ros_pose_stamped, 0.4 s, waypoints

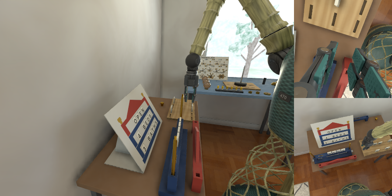R 518 -257 164, 0 8 -100, -99 15 1, 30. Camera 671 581 515, 13 -91 -39, -99 -13 -2
pose: {position: {x: 0.5182, y: -0.2567, z: 0.1640}, orientation: {x: -0.651, y: 0.758, z: 0.031, w: 0.028}}
gripper: {position: 0.0302}

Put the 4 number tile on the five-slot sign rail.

pose: {position: {x: 0.5454, y: -0.3541, z: 0.1100}, orientation: {x: -0.652, y: 0.757, z: 0.035, w: 0.031}}
gripper: {position: 0.0295}
